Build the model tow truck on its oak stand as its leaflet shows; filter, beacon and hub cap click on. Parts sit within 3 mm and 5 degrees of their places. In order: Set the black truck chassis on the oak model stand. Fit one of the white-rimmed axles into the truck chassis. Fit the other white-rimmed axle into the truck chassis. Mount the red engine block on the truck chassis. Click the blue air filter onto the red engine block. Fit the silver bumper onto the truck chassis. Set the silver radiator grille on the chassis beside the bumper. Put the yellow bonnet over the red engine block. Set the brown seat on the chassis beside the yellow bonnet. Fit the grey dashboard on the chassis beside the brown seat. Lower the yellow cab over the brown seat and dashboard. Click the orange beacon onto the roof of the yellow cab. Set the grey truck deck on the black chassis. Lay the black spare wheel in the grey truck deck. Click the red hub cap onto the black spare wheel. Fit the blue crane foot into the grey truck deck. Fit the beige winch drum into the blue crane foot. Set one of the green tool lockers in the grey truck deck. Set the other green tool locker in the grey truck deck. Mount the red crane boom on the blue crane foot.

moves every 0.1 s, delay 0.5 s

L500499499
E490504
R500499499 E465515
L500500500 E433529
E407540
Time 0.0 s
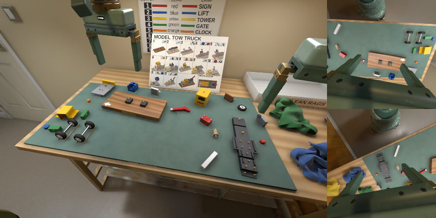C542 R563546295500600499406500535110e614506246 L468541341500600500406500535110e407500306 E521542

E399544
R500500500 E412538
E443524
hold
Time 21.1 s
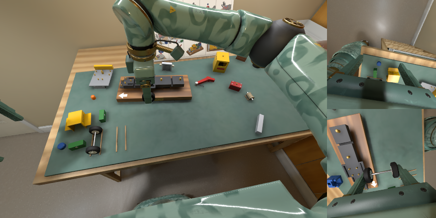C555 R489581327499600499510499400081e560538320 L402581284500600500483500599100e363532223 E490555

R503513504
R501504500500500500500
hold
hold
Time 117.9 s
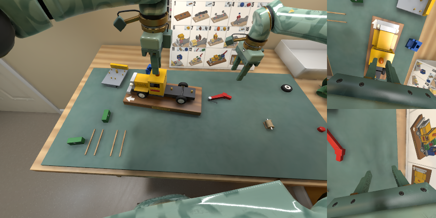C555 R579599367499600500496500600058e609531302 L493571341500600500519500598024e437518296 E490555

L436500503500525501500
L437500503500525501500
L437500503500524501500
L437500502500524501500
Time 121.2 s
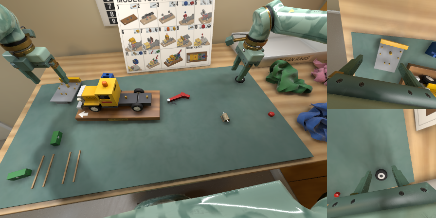C555 R579600367500600499496501600058e606531303 L392591345499600499600501501101e383547272 E490555

hold
hold
L500516498
L502531497501499500500
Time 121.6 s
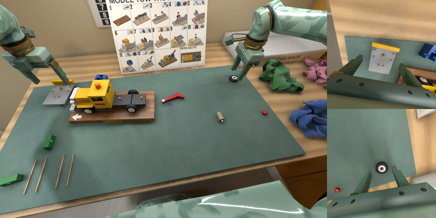C555 R579599367500600500496500600058e609531302 L392592345500600500600500501101e386548274 E490555

L502533498
L500524499
L500512499
hold
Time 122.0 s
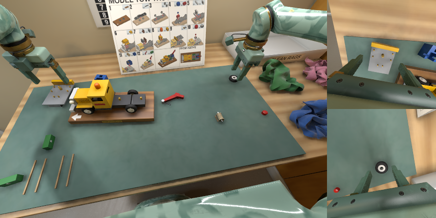C555 R579599367500600500496500600058e609531302 L392592345500600500600500501101e386548274 E490555

hold
L500500499500500500460
L500500500500500500460
L500500500500500500460
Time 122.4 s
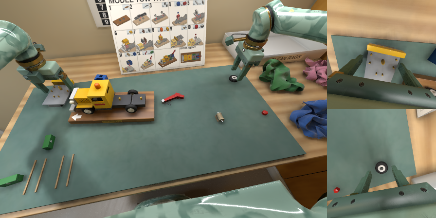C555 R579599367500600500496500600058e609531302 L392604345500600500600500502101e386554273 E490555

L500499500500500500490
L500499499500500500490
L500499499500500500490
hold
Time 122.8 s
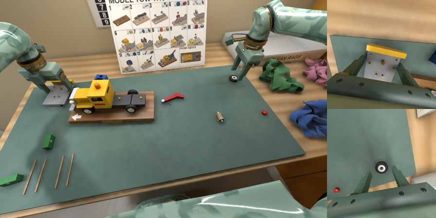C555 R579599367500600500496500600058e609531302 L392605345500600500600500502083e386555273 E490555

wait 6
L502499500
hold
hold
hold
L500486499
L500470499
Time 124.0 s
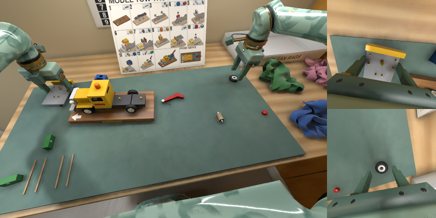C555 R579599367500600500496500600058e609531302 L392605345500600500600500502083e386555272 E490555

L500453500
L500443499
L502439499499499500500
L506440498499496500500
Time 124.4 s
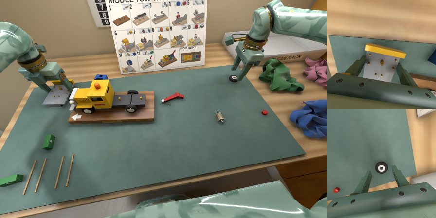C555 R579599367500600500496500600058e609531302 L392605345500600500600500502083e386555273 E490555

L518447495500489500500
L531456492500482500500
L543474488500475500500
L551490486499470500500
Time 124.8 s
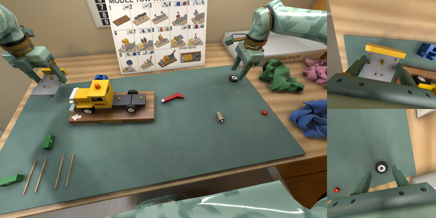C555 R579599367500600500496500600058e609531302 L393587345500600501600500502083e385546274 E490555

L554499486499467499500
L555499486500467499500
L555499485500467500500
L555499485500467500500
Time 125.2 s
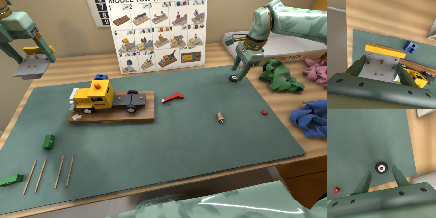C555 R579599367500600500496500600058e609531302 L400566343499600501598501517083e386532275 E490555

L555499486500467499500
L555499486500468499500
L555499485500468500500
L554501485500468500500
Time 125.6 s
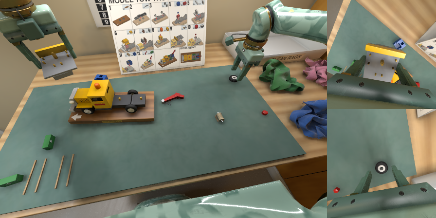C555 R579599367500600499496501600058e609531302 L421563338499600500580501559083e388525276 E490555

L550511486500470499500
L543524488501474499500
L526538493501484500500
L511545497500494499500
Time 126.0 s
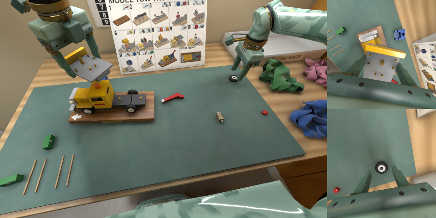C555 R579599367500600500496500600058e609531302 L444563332498600500544501590083e396517280 E490555

L503539499
L500528499
L500514499
hold
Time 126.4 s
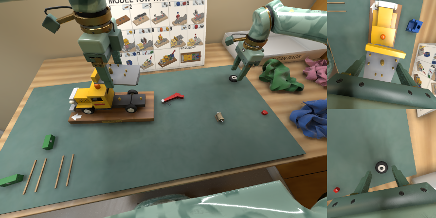C555 R579599367500600500496500600058e608531302 L465569327498600500501500600083e407512286 E490555

hold
hold
L499500500
L497501500
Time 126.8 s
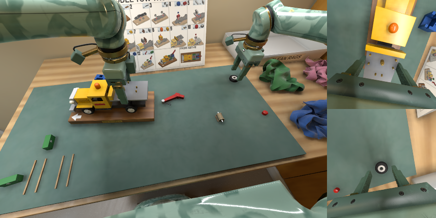C555 R579599367500600500496500600058e609531302 L468585326498600500496500600083e408521289 E490555

L496502500
L495502499500499500500
L496502499
L497502499
L498503500
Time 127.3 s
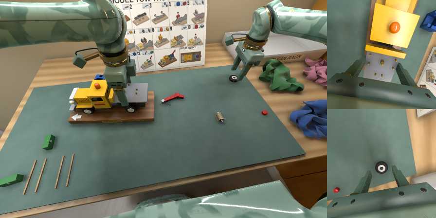C555 R579599367500600500496500600058e609531302 L468586326498600500496500600083e408522289 E490555

L499504500
L500504499
L500504499
L500504499500500501500
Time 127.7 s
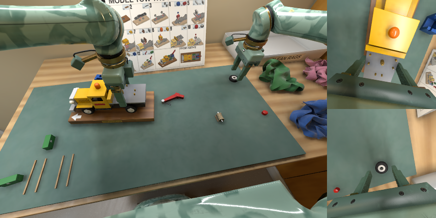C555 R579599367500600500496500600058e609531302 L466587326498600500495500600083e406522289 E490555

L500504500
L500503500
hold
hold
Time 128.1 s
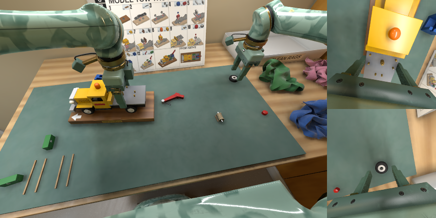C555 R579599367500600500496500600058e609531302 L466589326499600500495500600083e406524289 E490555

hold
hold
L500500499500500500514
L500500499500500500510
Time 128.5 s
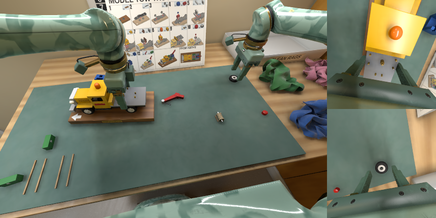C555 R579599367500600500496500600058e609531302 L466591327498600500495500600083e406525289 E490555

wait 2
R500504500 L500492499
R499511500 L500479499
R499514500 L496465501500498500500
R500513499 L490453503500495500500
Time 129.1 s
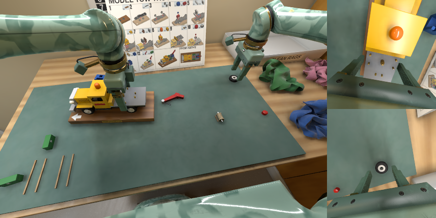C555 R579599367500600500496500600058e609531302 L466591326498600500495500600093e406525289 E490555

R500508499 L477457508500487500500
L461473514500477500500
L448489519500470500469
L444496521500468500500e481495485
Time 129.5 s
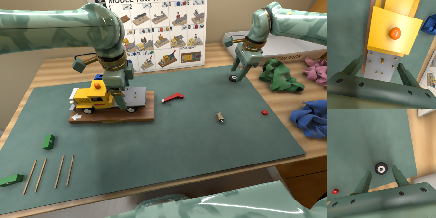C555 R579601367500600500496500600058e608532303 L466587326498600500495500600093e406523288 E490555

R500499500500500500460 L444499521500468500500e484498488
R501500499500500500460 L445499521501468500500e487499490
R500499499500500500460 L444499521501468500500
R500500499500500500490 L444500521501468500500
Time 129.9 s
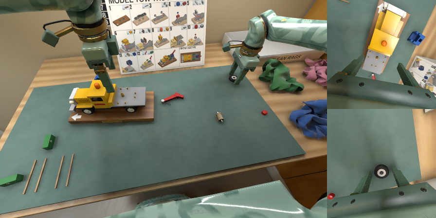C555 R578605367500600499496501600058e608534303 L456572330498600500476500597093e402513284 E490555

R500500500500500500490 L444502521500468500500
R500500500500500500490 L444504521500468501500
L448508520501469501500
L454513518501473501500
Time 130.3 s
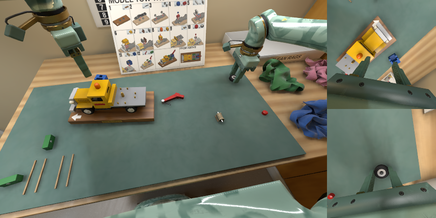C555 R579605367500600500496500600037e608534303 L432571339499600499434500575062e395512278 E490555

L466519513501481500500
L483523506501490501500
L496519501
L501509500
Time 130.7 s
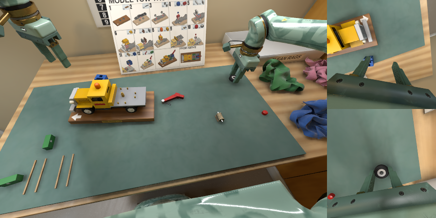C555 R579605367500600500496500600037e608534303 L408571348500600499407500536062e393514278 E490555

L501502500500501500500
hold
hold
R496487498
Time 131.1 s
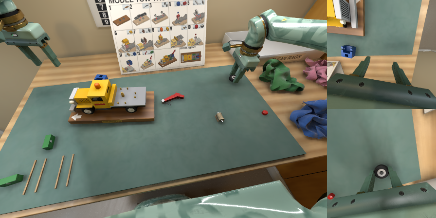C555 R579605367500600500496500600037e608534303 L394579353500600500400500508062e395521281 E490555

R489473495
R475464490
R460463485
R450469482
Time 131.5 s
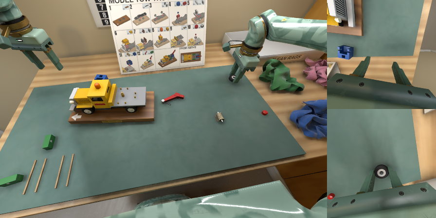C555 R578605367500600500496500600037e608534303 L394581353500600500400500508062e395522281 E490555

R445476481
R443482480499500501500
R441485479
R441488479
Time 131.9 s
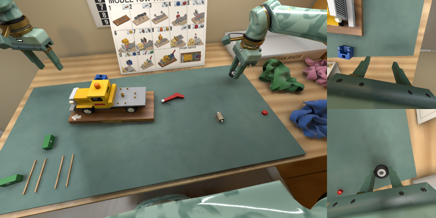C555 R573596365500600500496500600037e608530302 L394581353500600500400500508062e394522281 E490555

R441490478
R441492478
R441493478
R441495478
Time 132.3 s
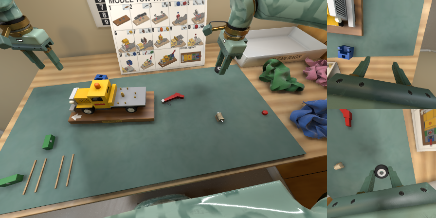C555 R551585357500600500496500600037e602524306 L394581353500600500400500508062e395522281 E490555

R441495478
R441496479
R441497479
R441498478
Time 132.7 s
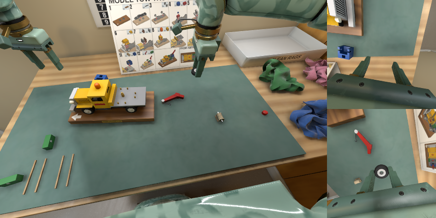C555 R526581348500600499496501600037e589522312 L394581353500600500400500508062e395522281 E490555

R441498478
R445499480
R450500482
R462502486
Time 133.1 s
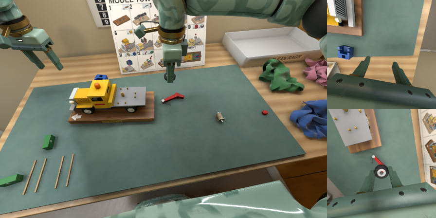C555 R501579339501600499496501600037e570521317 L394581353500600500400500508062e395522281 E490555

R474504490
R488503496
R496501499
R500500500
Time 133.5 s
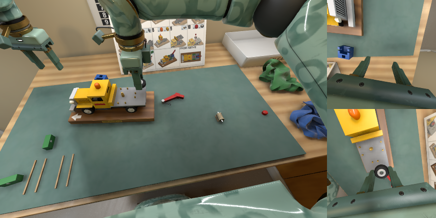C555 R477579329501600499496501600037e548521317 L394581353500600500400500508062e395522281 E490555

hold
hold
hold
R501499500
